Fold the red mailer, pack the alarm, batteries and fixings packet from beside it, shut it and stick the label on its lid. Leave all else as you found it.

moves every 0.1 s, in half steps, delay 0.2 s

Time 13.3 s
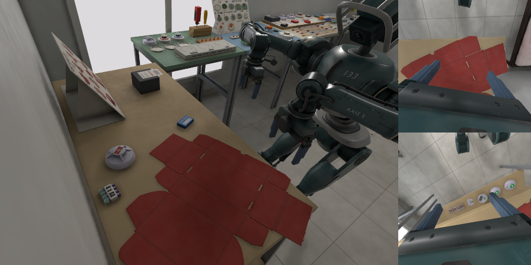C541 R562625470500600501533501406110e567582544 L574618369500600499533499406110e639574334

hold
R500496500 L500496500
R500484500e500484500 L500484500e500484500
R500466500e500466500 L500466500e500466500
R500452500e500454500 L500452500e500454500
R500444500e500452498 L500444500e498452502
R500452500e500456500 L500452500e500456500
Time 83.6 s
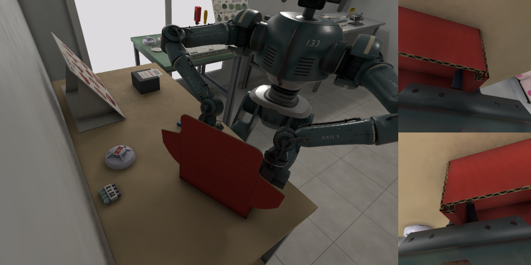C541 R504652379477591465583500444010e479571455 L557652345477591465583500445009e635571351

R494538503
R494528503
R494518501
R496510501
hold
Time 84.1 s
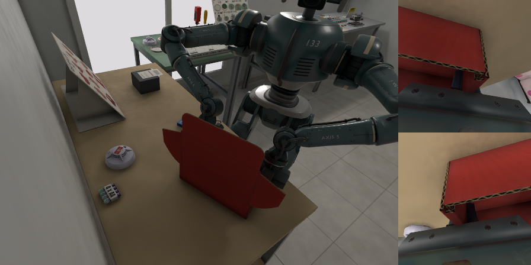C541 R504652379477591465583500444010e479571455 L557652345477591465583500445009e635571351

hold
R494504501498500502521 L501508494498500502522
R494498501 L501502492
R496484501 L501488492
R500466502 L501470496500500500500
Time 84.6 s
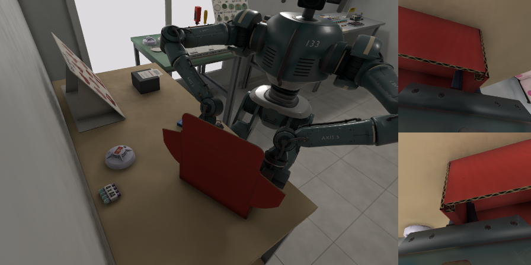C541 R504651379477591466583500444017e479570455 L557652345477591465583500445019e635570351

R505442505503500495500e496462511 L503444506506500497500e506486501
R506430509511500490500 L506428511513502494500e512458502
R506424509514500489500 L506424511515502491500
R508428511516500489500e501462506 L506426509514502489500
R505436507513500492500e503460504 L506436509513500492500
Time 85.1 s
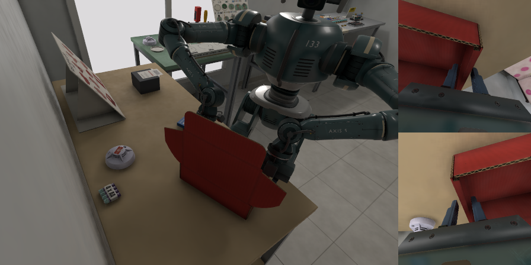C541 R504639381480593470583499444031e478563458 L558640346480593470583500444031e638562351

R505454505509500494500 L505454507511500494500
R503478504506500497500 L503478506
L500492500
R500502500
hold
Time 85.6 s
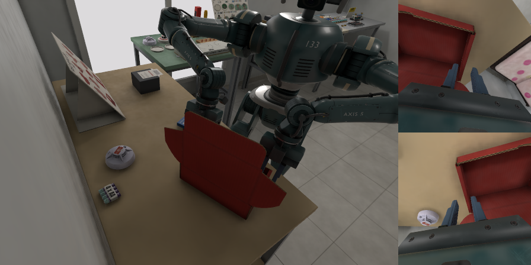C541 R506626382485596478583500444031e478557459 L559628348485597479583500444031e639557352

hold
hold
R502490524505500495500
R502478546511500492500
R502472559515500491500
R503474554515500491500
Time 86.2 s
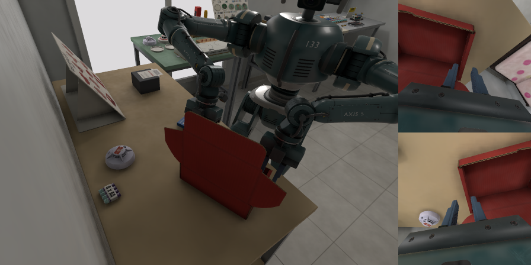C541 R506624387488598482583499444031e477556462 L559628347485597479583500444031e639557352

R502484534
R500494512504500497500
hold
L500500500
B500501501
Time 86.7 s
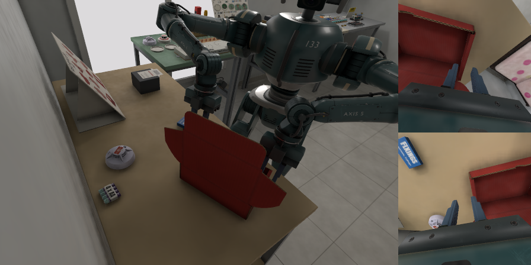C541 R506621394492599488583500444031e476555467 L559628347485597479583500444031e639557352

B502505509
B506513523
B511521539
B514528551
B515531557
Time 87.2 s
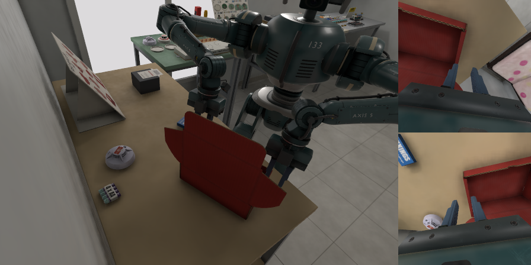C541 R513621385493599488586499449031e479555455 L569628341487597478586500449031e649557350

B514530555
B512525546
B509518533
B505509516
hold
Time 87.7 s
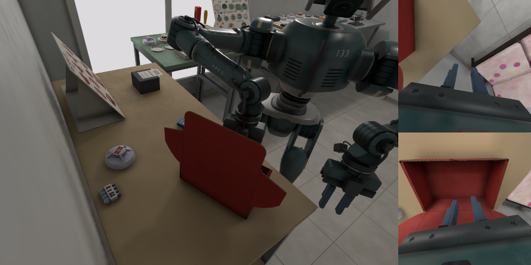C541 R539621357495599487593500464031e492555420 L601628324490597476594501465031e678557347

L496498503500500498500
hold
hold
L502502498
hold
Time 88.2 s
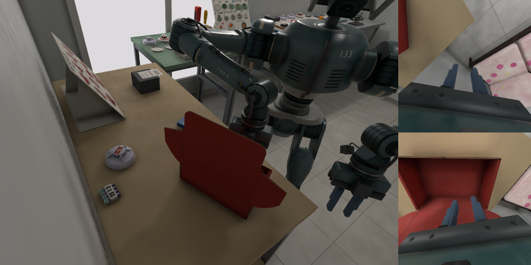C541 R539621356495599487594500465031e492555419 L602628323491597476594500465031e678557347

hold
R478498514500502500540 L500500500
R454496530500504500540
R427496547502506500540
R412496555502506500540
R404494559502508500540e462510598
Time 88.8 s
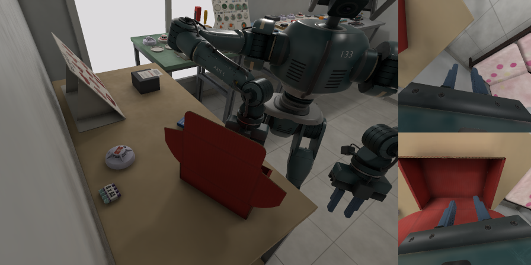C541 R533620360495599487593500463050e487556427 L602628323491597476594500465031e678557347

R403494561502508500540e468510601
R403494563502506500538
R403494561502508500500
R402494559502508500500
R402496555502508502500
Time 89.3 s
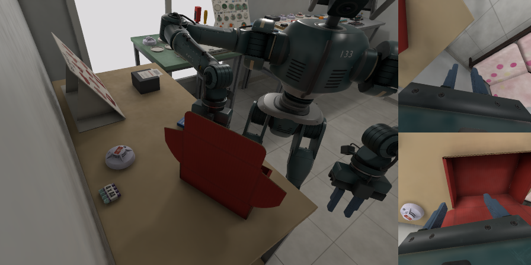C541 R508619376495599488591499458095e479560453 L602628323491597476594500465031e678557347

R396504544502508502500
R391512528502508500500
R390522508502508500500
R391530494502508500500
R392534486502508500500e499492470
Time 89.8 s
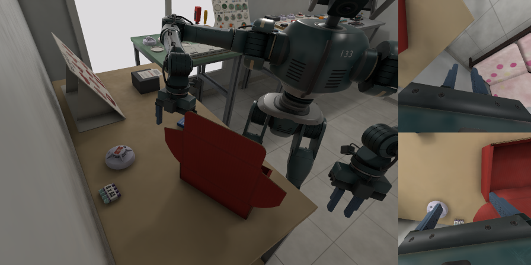C541 R481620387495599490587499451110e479565468 L602628323491597476594500465031e678557347

R392534484502508500500e497494460
R391532482502508502500e500494451
R394538483502506500500e501502443
R402548482500506500500
R416564486500506500500
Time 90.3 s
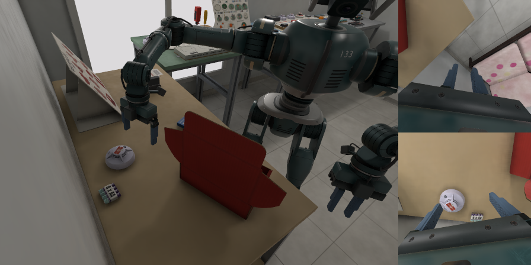C541 R453628384495600493584500445110e479565457 L602628323491597476594500465031e678557347

R450568490500504502500
R479562493
R497538496
hold
R502502498
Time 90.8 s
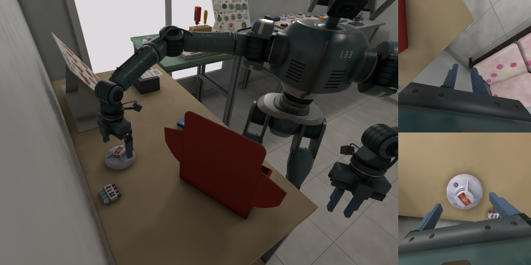C541 R438643382495600493582500443110e480570447 L602628323491597476594500465031e678557347

hold
hold
R500506502
R503512504
R501528504
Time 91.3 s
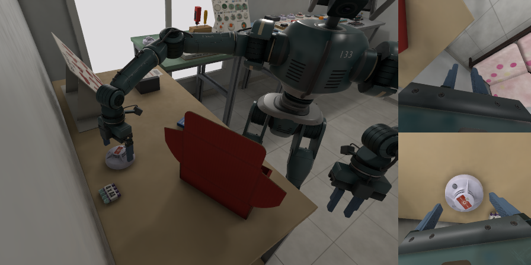C541 R438644381495600493582500443110e480570447 L602628323491597476594500465031e678557347

R500540502
R500542500
R500532500
R502516500
hold
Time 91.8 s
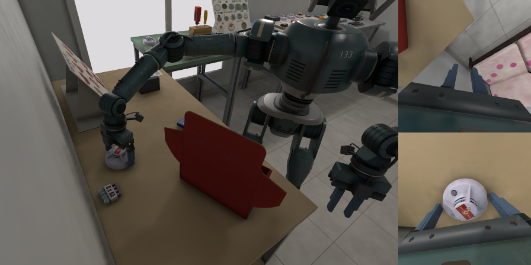C541 R438653382495600493582500442110e480574446 L602628323491597476594500465031e678557347

hold
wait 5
R498500500500500500485
hold
R500500500
hold
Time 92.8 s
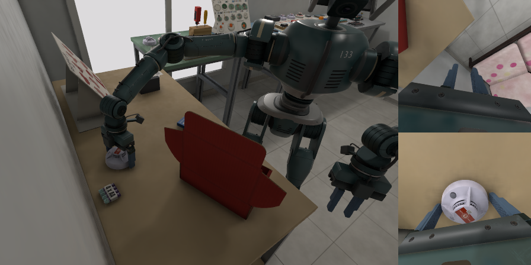C541 R438653382495600493582500442103e480574445 L602628323491597476594500465031e678557347

R500494500
R500482500500500500494
R502454500
R509418503e496462525 Le500498500
R527402514
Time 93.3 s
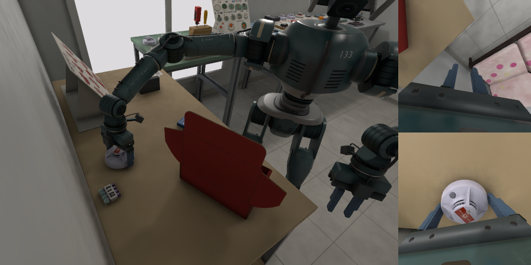C541 R438651382495600493582500443101e480572447 L602628323491597476594500465031e678557347

R556414531
R579440546
R594460551
R601474546
R607480535500500500500
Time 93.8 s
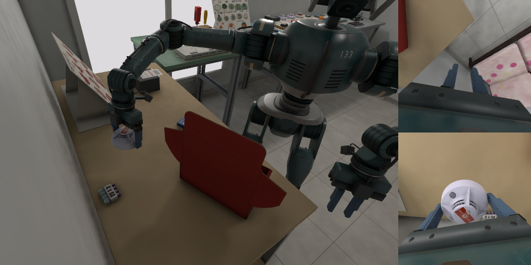C541 R451631389495600492582500442101e479566466 L602628323491597476594500465031e678557347

R612486514
R614492491
R613498471
R611500459e495482444
R607500450e496474426
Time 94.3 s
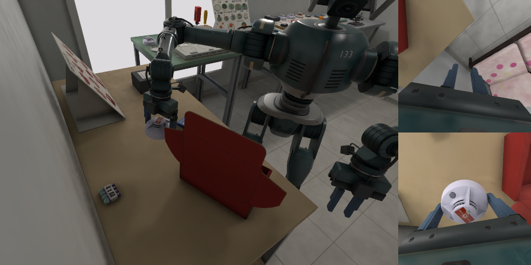C541 R479627393494600492582500442101e479567471 L602628323491597476594500465031e678557347

R602498442e500470413
R597498437
R595498436
R594498434
R594498432
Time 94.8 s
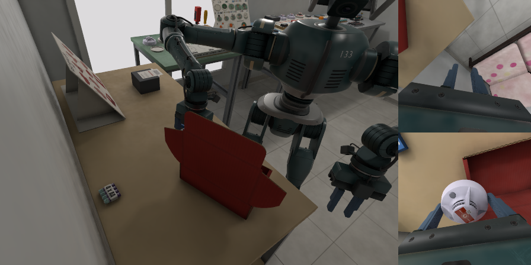C541 R506627379494600493582501442101e480561449 L602628323491597476594500465031e678557347

R594498432e537482394
R594500432
R585502439
R569504452
R543502468
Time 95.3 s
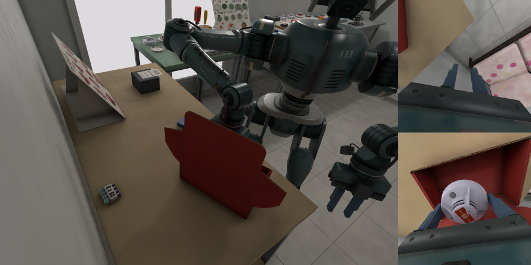C541 R530627361494600493582501442101e490558422 L602628323491597476594500465031e678557347

R520502487
hold
hold
R498498500
hold
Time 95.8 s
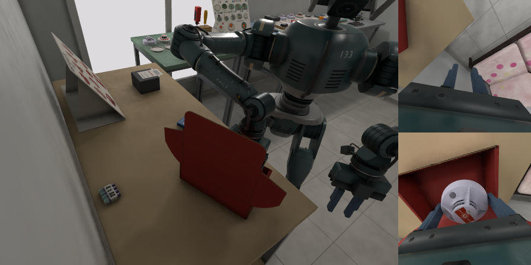C541 R538628356495600493582500442101e493558416 L602628323491597476594500465031e678557347

R500504500
R503532504500498500500
R505564507e504524489
R505584507e502532489
R503584504e508536485
R502572502
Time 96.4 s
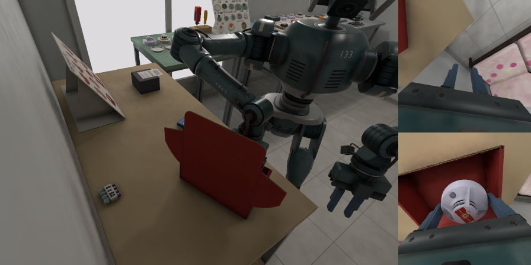C541 R539634356495600493582500443101e494561415 L602628323491597476594500465031e678557347

R500558500
R500538500
R500524500
R500510500
hold
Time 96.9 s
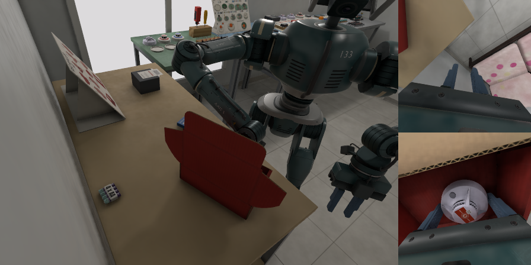C541 R539652357495600493582500443101e495569413 L602628323491597476594500465031e678557347

hold
hold
R500500500500500500510
R500500500500500500509
hold
hold
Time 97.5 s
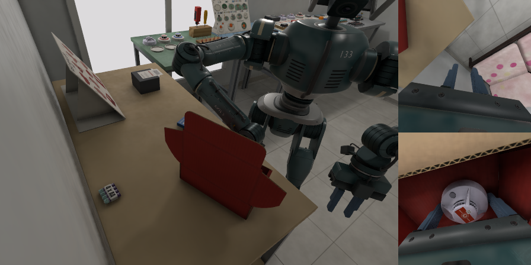C541 R539653357495600493582500443110e495570412 L602628323491597476594500465031e678557347

R500488500
R500468500
R500440498
R500414500e496454511
R494398503
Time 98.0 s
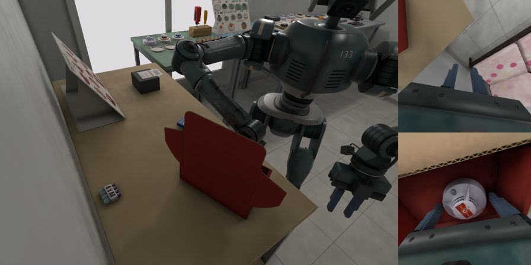C541 R539648357495600493582500443110e495568413 L602628323491597476594500465031e678557347

R483398509
R461422523500502502500
R434462539498504502500
R416492553497506505500e456496586
R408506558495508505500
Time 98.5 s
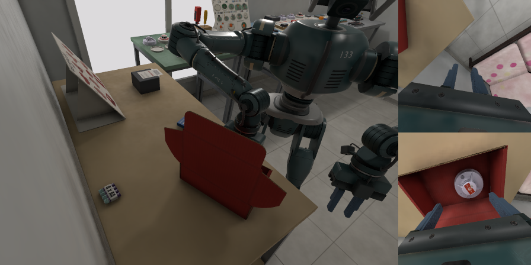C541 R531625361494599492582500442110e489557424 L602628323491597476594500465031e678557347

R408508556495508505500
R408508556497506505500
R406506554497506505500
R406504554497506505500
R405504552497508505500
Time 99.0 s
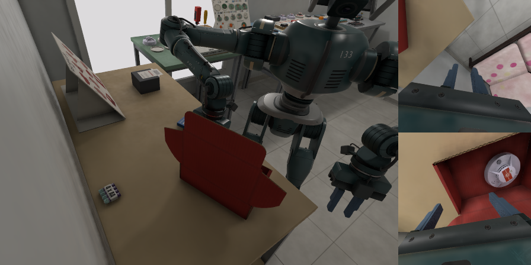C541 R507627376490599488578501437110e480561449 L602628323491597476594500465031e678557347

R405502552495508505500
R405500550495506505500
R403500551497506507500
R401500541497508507500
R401502525495508505500
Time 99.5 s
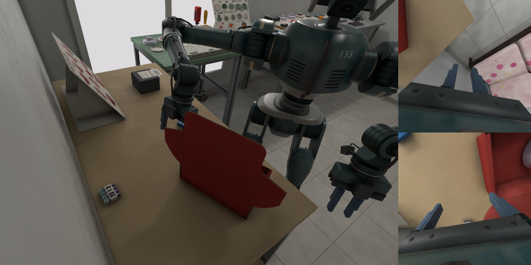C541 R482627390485598485574501433110e480568472 L602628323491597476594500465031e678557347

R408506493495508505500
R421512452495508505500e494484452
R436514419495508505500e488476419
R446512406495506505500e492476404
R451514403497506505500e499482395
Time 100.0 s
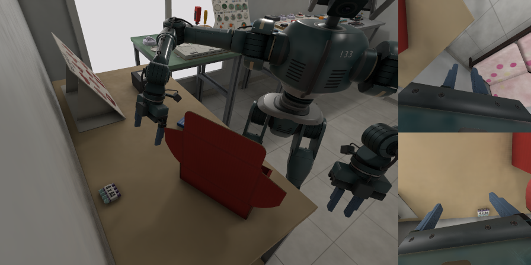C541 R460629384480596481569500428110e479566469 L602628323491597476594500465031e678557347

R453514400495506505500
R453514400495508505500
R453514400495508505500
R455522402495506505500
R458536408495506505500
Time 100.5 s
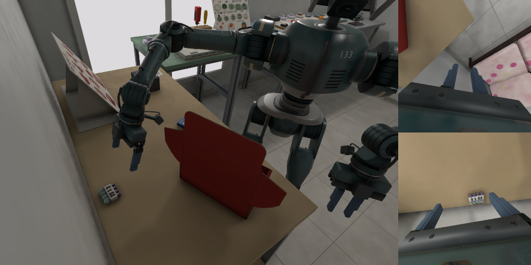C541 R446632360475595480564500423110e481565442 L602628323491597476594500465031e678557347

R468550428
R485556458498502502500
R495546483
R501524496
R502506498
